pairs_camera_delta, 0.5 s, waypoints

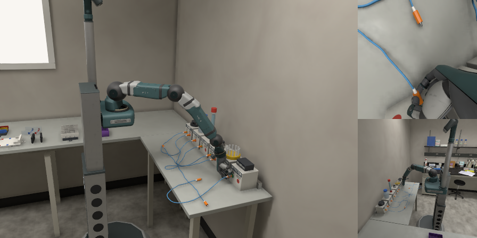R 298 342 1621, 62 74 -28, -28 54 80, 2, tips 18 34 106, 19 57 108, 7 46 62. Camera 897, 4 -94 -34

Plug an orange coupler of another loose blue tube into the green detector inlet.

position x=+11 y=-4 z=+0 rotation rx=-2.8 ry=-3.4 rz=-5.6 grip=-2 thumb thumb_x=+2 thumb_y=+24 thumb_z=-15 index index_x=+6 index_y=-23 index_z=-20 middle middle_x=+0 middle_y=+0 middle_z=+0
